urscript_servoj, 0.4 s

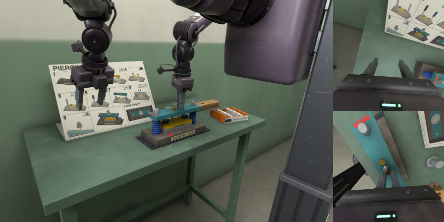R joints 103 10 -118 109 -62 5 -57, 373 -2 122, -1 0 -100, 90 -44 -1, 13. L joints 115 84 -121 125 -68 -15 -48, 438 345 183, 34 2 -94, 7 -100 1, 60. Torso joints 827. Base. Camera -177 614 391, 67 -66 -34, -69 -72 4
servoj([1.8051, 0.1745, -2.0516, 1.8970, -1.0815, 0.0902, -0.9944]) # right
rq_move(226) # right
servoj([2.0013, 1.4596, -2.1161, 2.1761, -1.1840, -0.2691, -0.8396]) # left
rq_move(116) # left
set_torso([0.827])
set_base([0.000, 0.000, 0.0000])

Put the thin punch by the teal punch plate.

servoj([1.8037, 0.1764, -2.0531, 1.8971, -1.0810, 0.0887, -0.9965]) # right
rq_move(193) # right
servoj([2.0009, 1.4576, -2.1163, 2.1751, -1.1836, -0.2688, -0.8389]) # left
set_base([0.000, 0.000, -0.0001])
